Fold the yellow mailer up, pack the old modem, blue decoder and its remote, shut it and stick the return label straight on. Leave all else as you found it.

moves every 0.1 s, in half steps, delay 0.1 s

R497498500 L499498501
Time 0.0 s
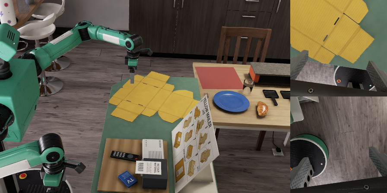C535 R437740438501600500497500400110e348702411 L494751650501600500497500400110e420710706

B500502500
B501509499
B503518498
B505528497
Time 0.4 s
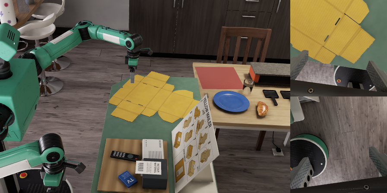C535 R437741439501600501496501400110e348702412 L494751651501600501497501400110e421710707

B506536497
B506543496
R497498503 B507549496
B509556495
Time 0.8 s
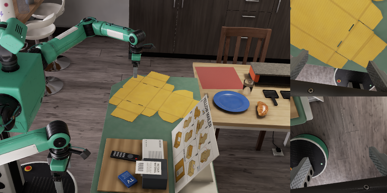C535 R439741456500600500495500400110e350702427 L498752667501600500496500400110e425710721

B510560495
B510565494
B510567494
B510567494
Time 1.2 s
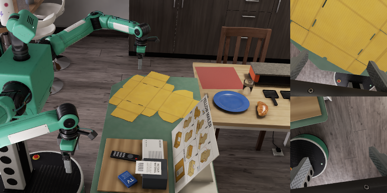C535 R442741481500600500494500400110e353702453 L505752691501600500494500400110e432710746

B510567494
B510566494
B510564494
B510561494
